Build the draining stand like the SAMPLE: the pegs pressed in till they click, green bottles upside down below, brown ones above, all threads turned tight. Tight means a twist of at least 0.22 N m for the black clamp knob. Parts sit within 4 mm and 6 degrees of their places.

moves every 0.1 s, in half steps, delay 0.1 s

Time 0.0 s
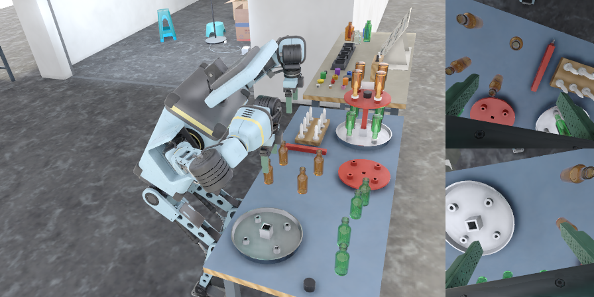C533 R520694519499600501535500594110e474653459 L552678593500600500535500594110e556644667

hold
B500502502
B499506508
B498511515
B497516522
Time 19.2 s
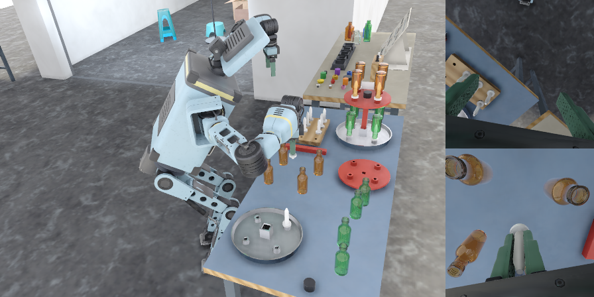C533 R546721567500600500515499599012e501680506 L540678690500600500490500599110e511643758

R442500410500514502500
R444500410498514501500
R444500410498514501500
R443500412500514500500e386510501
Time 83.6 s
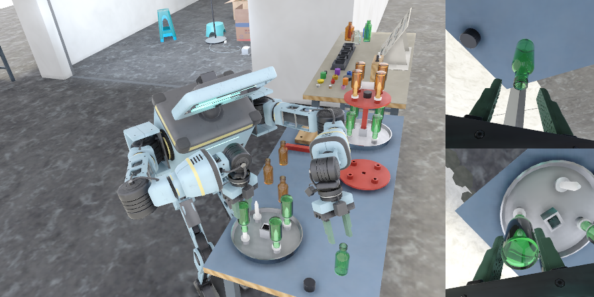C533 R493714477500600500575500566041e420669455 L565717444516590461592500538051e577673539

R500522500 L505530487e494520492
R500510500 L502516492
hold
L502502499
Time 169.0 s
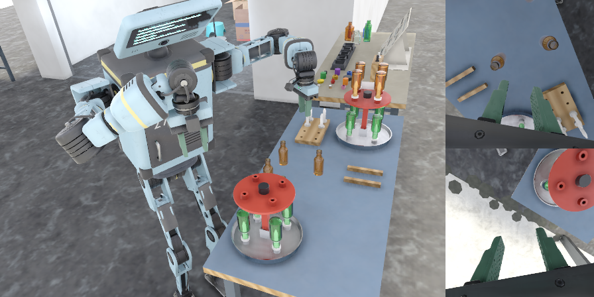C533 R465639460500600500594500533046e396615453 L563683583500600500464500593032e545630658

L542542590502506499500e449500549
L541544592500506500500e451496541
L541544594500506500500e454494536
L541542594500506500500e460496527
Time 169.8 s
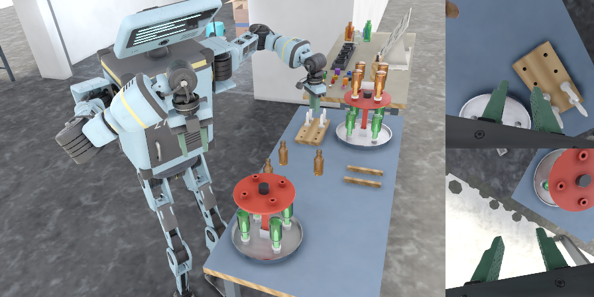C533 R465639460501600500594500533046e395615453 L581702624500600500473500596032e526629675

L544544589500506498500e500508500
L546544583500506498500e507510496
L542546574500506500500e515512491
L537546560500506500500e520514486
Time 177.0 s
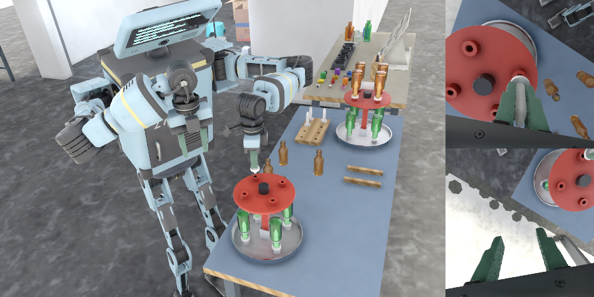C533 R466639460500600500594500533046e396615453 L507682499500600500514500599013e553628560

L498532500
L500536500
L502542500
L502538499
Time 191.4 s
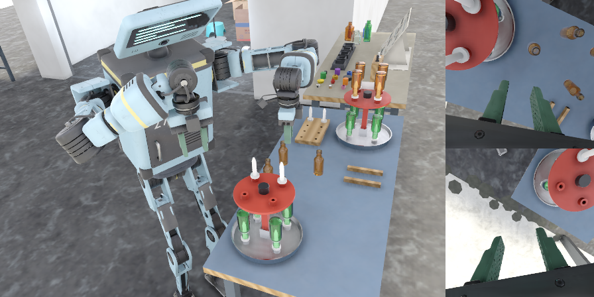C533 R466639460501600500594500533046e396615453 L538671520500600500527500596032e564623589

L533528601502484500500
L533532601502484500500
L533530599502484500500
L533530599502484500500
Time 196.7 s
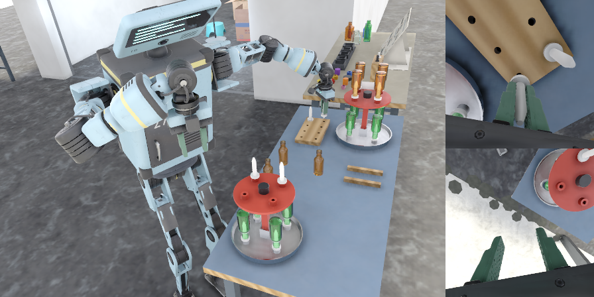C533 R465639460500600500594500533046e395615453 L602731667500600500477500597013e534641669

L491476485
L480450471e469484525
L465440450e462482530
L453444431e458480529
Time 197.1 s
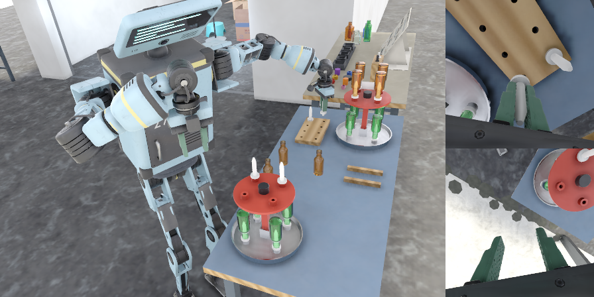C533 R466639460500600500594500533046e395615453 L600724663500600500477500597013e531639671

L446456419e466480522
L443466412e475484517
L442474410e483490510
L442476410e490492506
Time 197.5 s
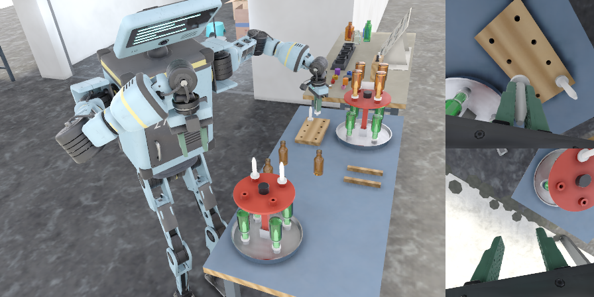C533 R465639460500600500594500533046e396615453 L588714645501600501477500597013e523635676

L440476409500502502500e498494501
L440476407498504501500e505494497
L444478410500506502500e514496493
L446478411500506502500e521500489
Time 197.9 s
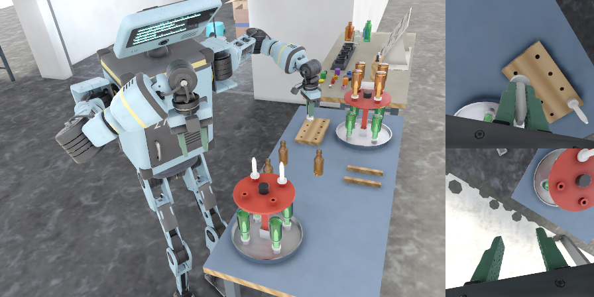C533 R465639460500600500594500533046e396615453 L575709625500600501479500598013e522633677

L449476407498506501500e531500481
L451476406500506502500e544500472
L451476404500506500500e552502463
L454476402500506500500e558504457
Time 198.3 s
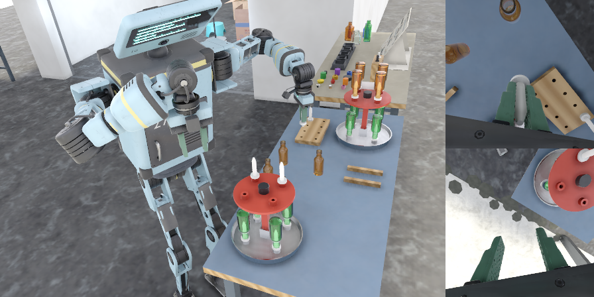C533 R465639460500600500594500533046e396615453 L564703604500600501483499599013e529633673

L456476401500506502500
L458476401500506502500
L458476401498506500500
L456476401498506500500
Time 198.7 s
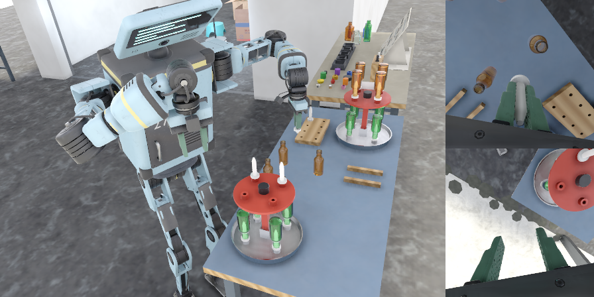C533 R466639460500600500594500533046e396615453 L554698583500600501488500599013e543633660

L456476401500506502500
L458476401500506502500
L458476401500506500500e550486387
L458476403500506500500e541482384
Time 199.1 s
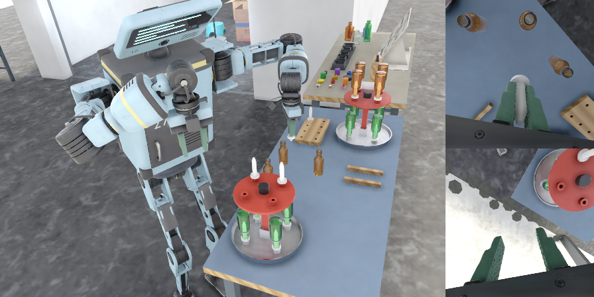C533 R466639460500600500594500533046e396615453 L545693561500600500492500600013e558632639

L456474401498506500500e531480382
L456476401500506502500
L458474401500506502500
L458476403498506500500
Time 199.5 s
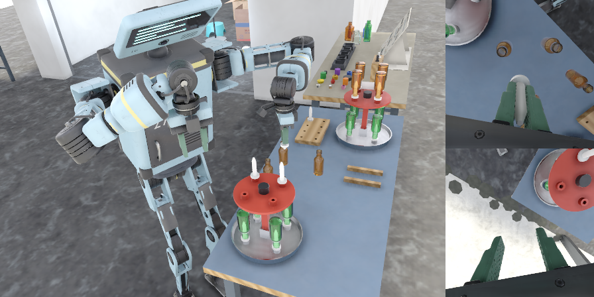C533 R465639460500600500594500533046e396615453 L536687539500600501497499600013e565628613

L458476403498506500500
L458476403500506502500
L458476403500506500500e476480395
L458476403498506500500e469478398
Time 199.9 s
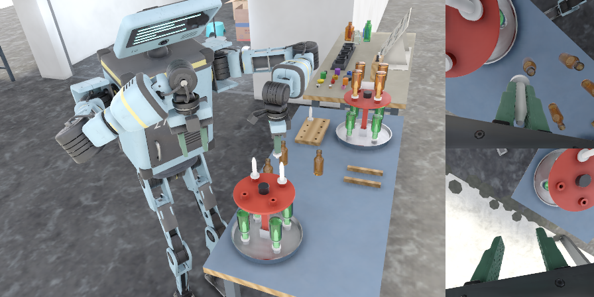C533 R465639460500600500594500533046e396615453 L527682518500600501501499600013e564626588

L458474401498506500500
L462478402500506500500
L467476399498506500500
L473480401498506500500
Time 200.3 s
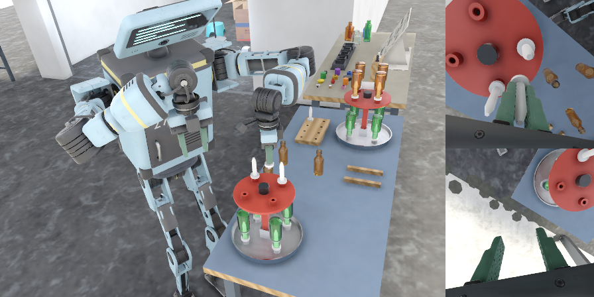C533 R465639460500600500594500533046e396615453 L518676496500600501506499600013e555622565

L487486402498506500500
L500492407498506500500
L512500418500506500500
L518506434500506500500
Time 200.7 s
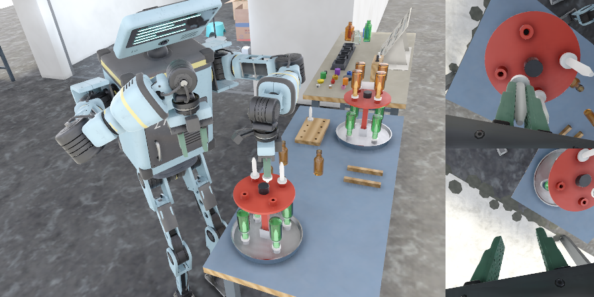C533 R465639460500600500594500533046e396615453 L516673475500600501510499599013e543621548

L515506465
L509502490498500500500
L504500501
hold
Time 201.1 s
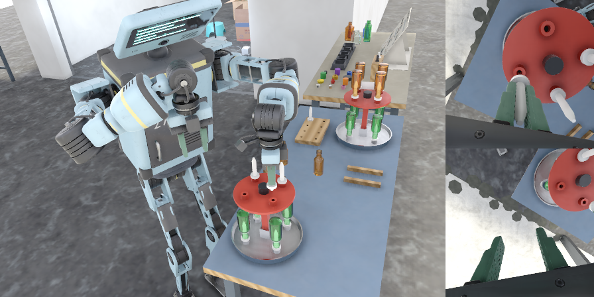C533 R465639460500600500594500533046e396615453 L518674468500600500512500599013e537622542

L502504500
L502524499
L504544499
L504544499
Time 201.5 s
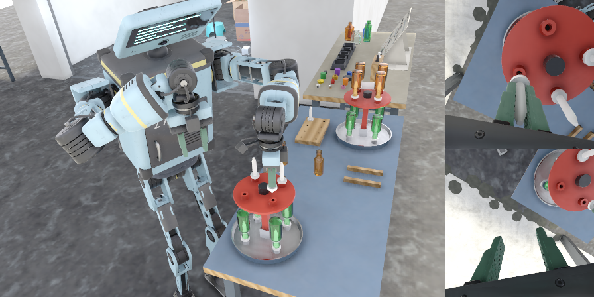C533 R465639460500600500594500533046e396615453 L518678468500600500512500599013e537623542

L502534500
L500530500
L500534500
L500536500
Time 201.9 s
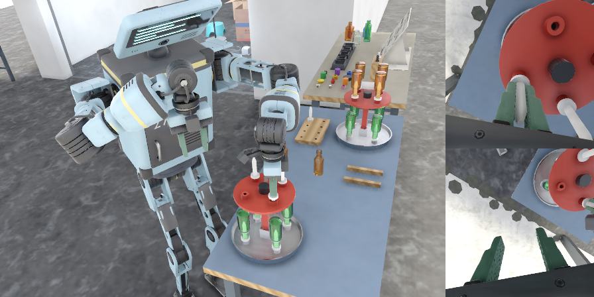C533 R465639460500600500594500533046e396615453 L519685467500600500512500599013e538628542

L500544502
L499540506
L499532506
hold
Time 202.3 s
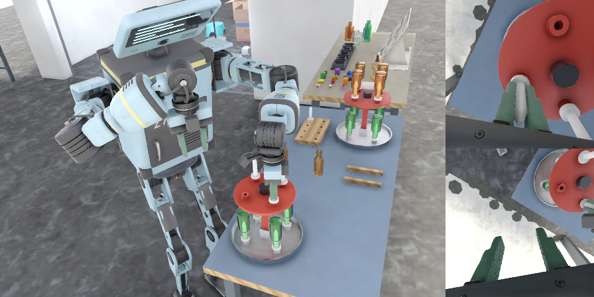C533 R465639460500600500594500533046e395615453 L519688467500600499512501599013e537629542

hold
L499516506
L498504508502500500520
L499502506
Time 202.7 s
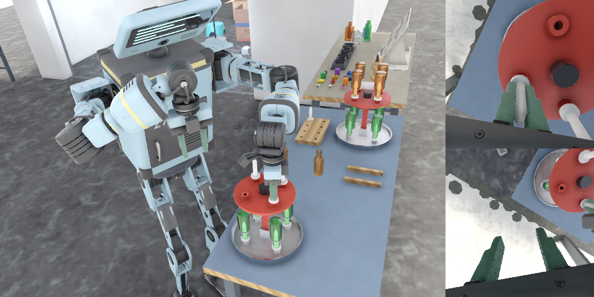C533 R465639460500600500594500533046e396615453 L519688467500600499512501599013e538629541

L500500502
hold
L500492500
L500468500
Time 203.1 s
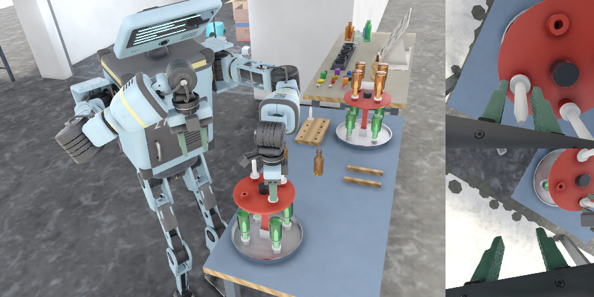C533 R465638460501600500594500533046e396615453 L518688468500600500512500599033e538629542

L502436500
L509414506
L521412513e507450514
L547434534e528460536
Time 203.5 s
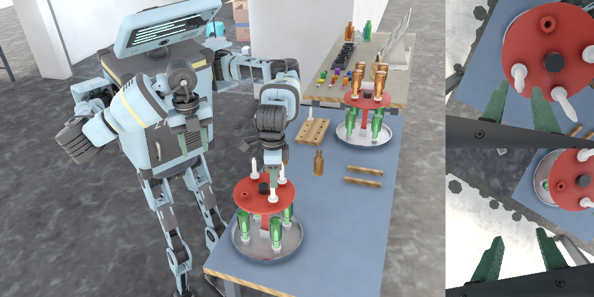C533 R465639460501600500594500533046e396615453 L520673469500600500512500599033e538623543

L571464556502496500500
L576490578502492500500
L565502588500492500500
L555510596500494500500
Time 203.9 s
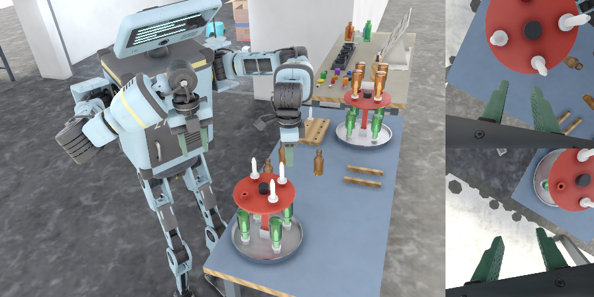C533 R466639460500600500594500533046e396615453 L534666482500600500508500600033e548618554

L546512600500494500500
L540514605502492500500
L538514606502492500500
L536514604502494500500e528506604
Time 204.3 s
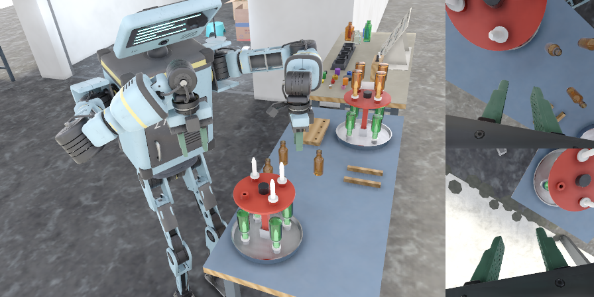C533 R465639460501600500594500533046e395615453 L544668505500600500503500600033e560620576

L534514605502494500500
L532514605500494500500
L533518603500494500500
L532522605502492500500
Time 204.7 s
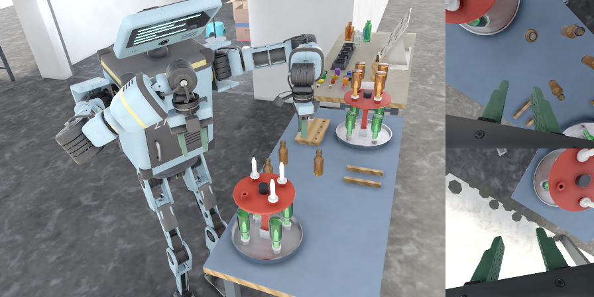C533 R465639460501600500594500533046e396615453 L551671528500600499498501600033e565622600

L530524604502492500500
L528526604502494500500
L526528603502494500500
L526532603500494500500
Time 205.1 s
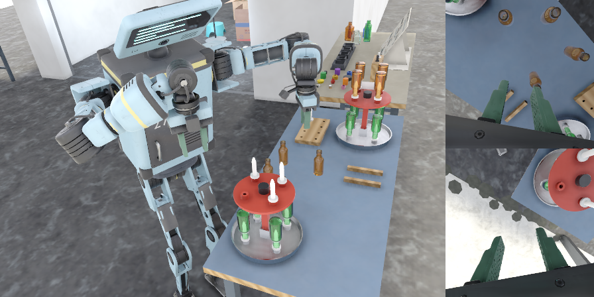C533 R465639460501600500594500533046e396615453 L557677551500600500493500600033e563627625

L526532605500494500500
L524532603502492500500
L526532603502492499500
L526532603500494498500e438520584
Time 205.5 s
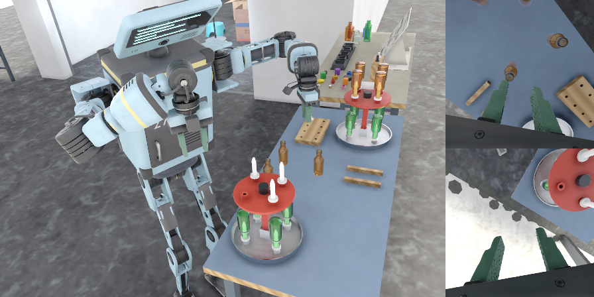C533 R465639460501600500594500533046e396615453 L563684574500600500487500599033e553632647

L526532605500494500500
L524532603500494500500
L524534603502494500500
L526534605502492500500
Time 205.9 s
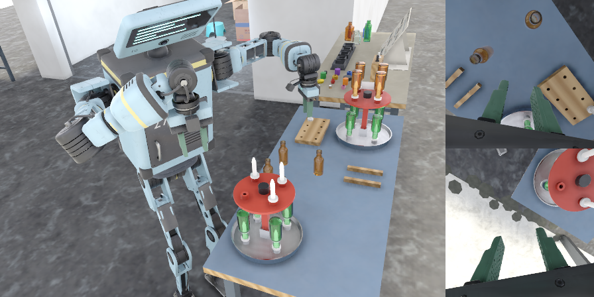C533 R465639460501600500594500533046e396615453 L568691597500600500483500599033e538635665

L524532603500492500500e435508546
L526532605500494498500e437510540
L525530601500494498500e445506532
L524532603502492500500e453502525
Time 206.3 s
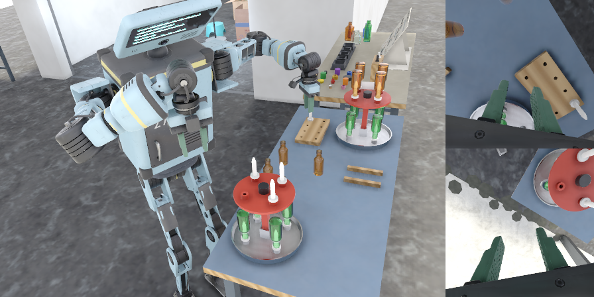C533 R465639460500600500594500533046e395615453 L573699620500600500478500598033e524636676

L526532605502492500500e458502521
L526534605500494500500e463504516
L524532603500494498500e470506511
L524532603500494498500e480506507
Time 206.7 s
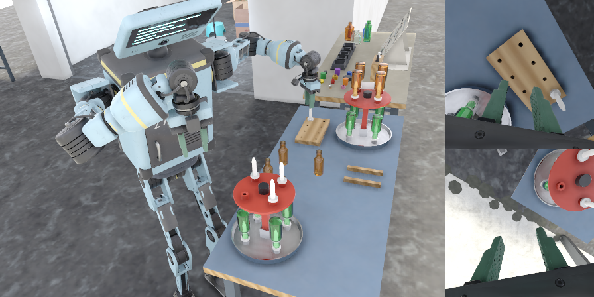C533 R465639460500600500594500533046e396615453 L579706643500600500473500596033e514637680

L524534603e489508503
L522536594e496512501
L521538583e502514499
L519538573e509514496
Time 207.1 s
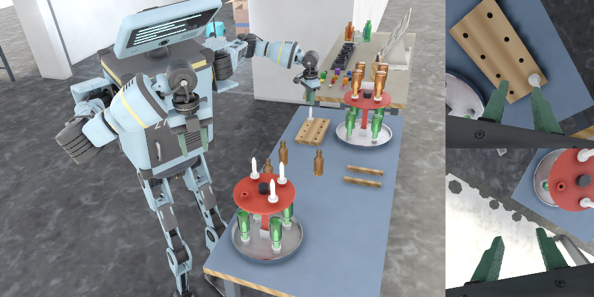C533 R465639460501600500594500533046e396615453 L584714664500600499471501596033e511639682

L516534562e510514494
L510520535
hold
hold
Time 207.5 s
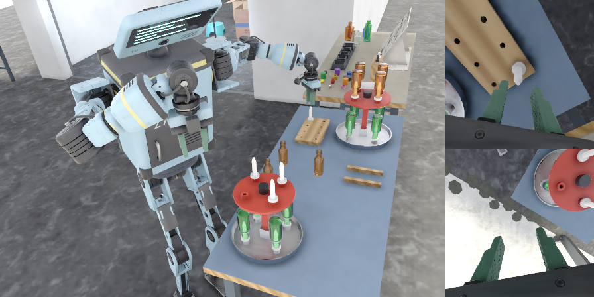C533 R466639460500600500594500533046e396615453 L586720675500600499471500596033e513642680

hold
L500528500
L500558498
L500568498e515528489
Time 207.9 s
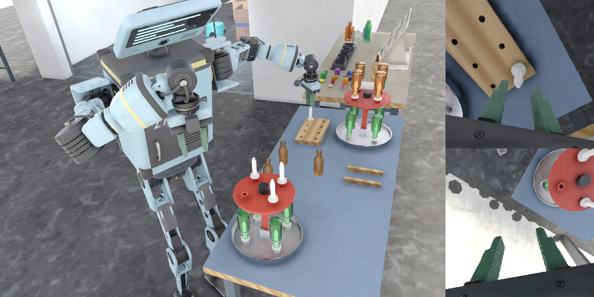C533 R465639460500600500594500533046e396615453 L586726675500600500471500596033e515644680

L500564498e513530489
L500556500e513528489
L500544500
L500526500
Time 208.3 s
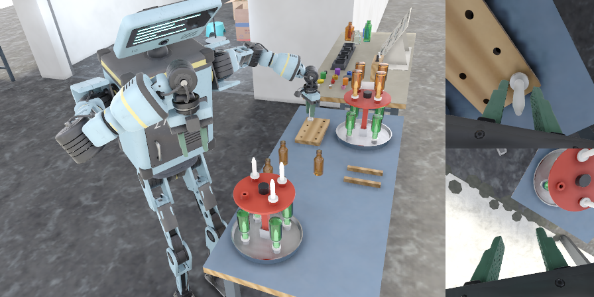C533 R465639460500600500594500533046e396615453 L586737675500600500471500596033e517649678

hold
hold
L500498500502498500468
hold
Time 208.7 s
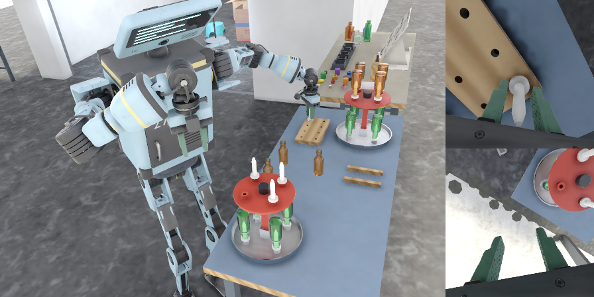C533 R465639460500600500594500533046e396615453 L586740674500600500470500596031e518650677

L500500500500500500500
hold
L500494500
L500466500
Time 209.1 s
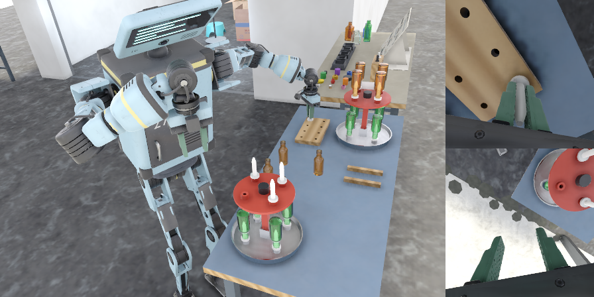C533 R465639460500600500594500533046e396615453 L586739674500600500470500595013e518650677

L500442500
L498456500
Le493500502
hold
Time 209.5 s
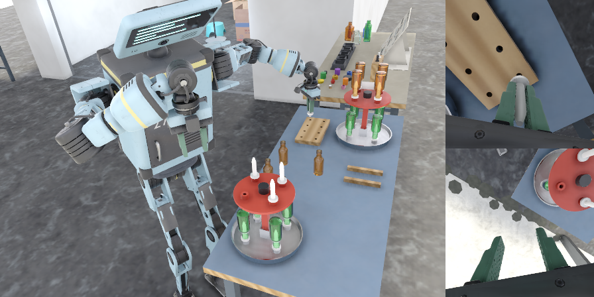C533 R465639460500600500594500533046e396615453 L586730674500600500470500595013e516646679

hold
R473524483e458494494 L497472487
R447554464e420490491 L491444471
R434562457e411490493 L479430450500502500500
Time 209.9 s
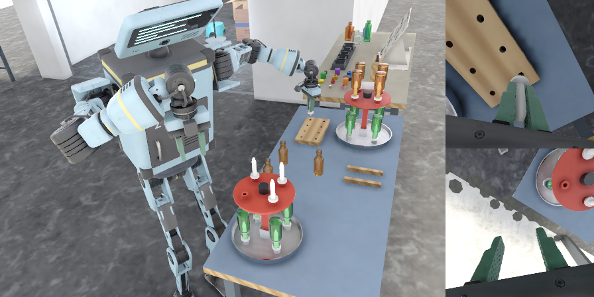C533 R462643458500600499594500533046e392615452 L586727673500600500470500595013e515645679

R436562458e419506495 L473428432
R440564459 L472436421500504502500
R442560459 L472442413500508502500
R440564461 L467448408500510502500e498486501
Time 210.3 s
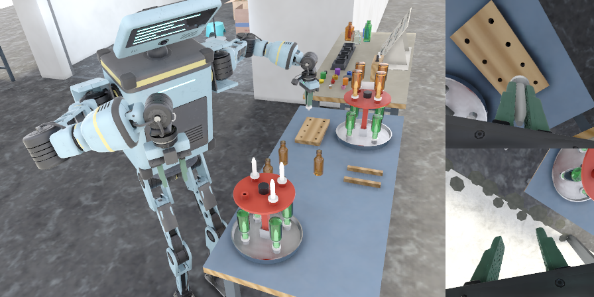C533 R446658447500600500594500533046e371619451 L580710655500600501474499596013e510637682

R438562460 L466450405498510500500e502494499
R438560460 L468452406498510500500e511494497
R442556461 L469452408500510502500e522492493
R456546469 L469452408500510502500e530494489
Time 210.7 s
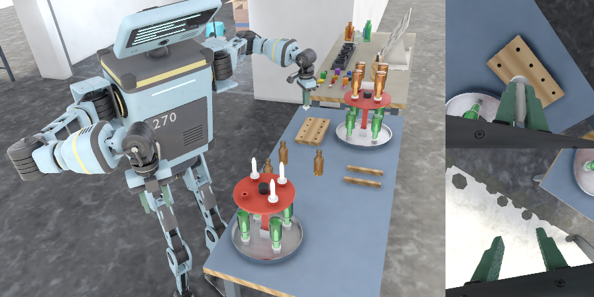C533 R434670440501600500594499533046e360624451 L573700637501600500480500598013e511636682

R470534478 L468452406500510502500e537494484
R486516490 L468454406498510501500e544496480
L469454408498510500500e549496475
L469452408500508500500e560496465
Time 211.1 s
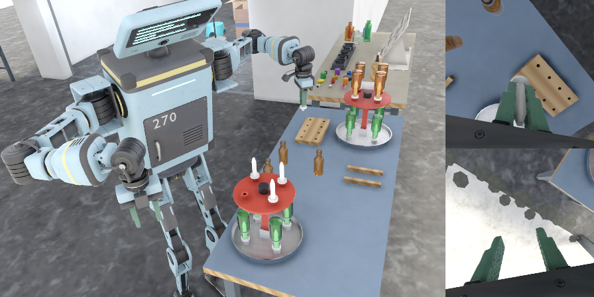C533 R429676436501600500594499533046e354628453 L566690616500600500488500599013e519635679

R500500500 L468452406500510502500e565496460
L467452408500510502500e570496451
L465452407500510500500
L468454406500510500500
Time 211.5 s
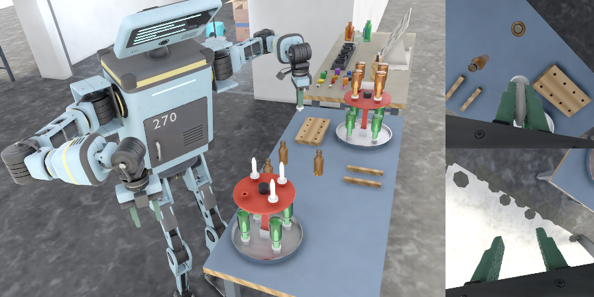C533 R429676436500600500594500533046e354628453 L559679596500600500495500600013e533634670

L467454408500510502500
L466454405500510502500
L466454405498510501500
L466458405500510500500
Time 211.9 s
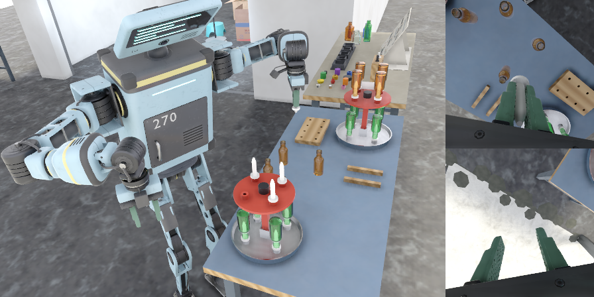C533 R429676436500600500594500533046e354628453 L552668575500600501502499600013e550631653

L464462403500508500500
L462470402500510502500e543476393
L460476402498510501500
L456484401498510500500
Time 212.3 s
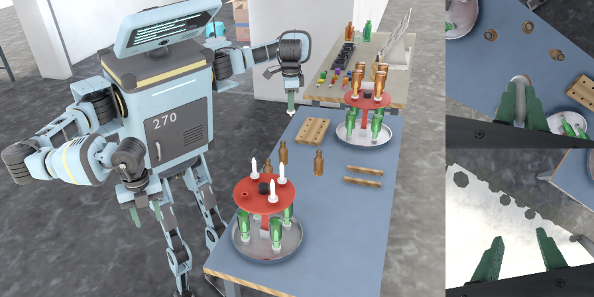C533 R429676436500600500594500533046e354628453 L544661554500600501510499600013e561626629

L454492402500510500500
L454496400500510500500
L455498398498508500500
L454500400498506500500e487484394
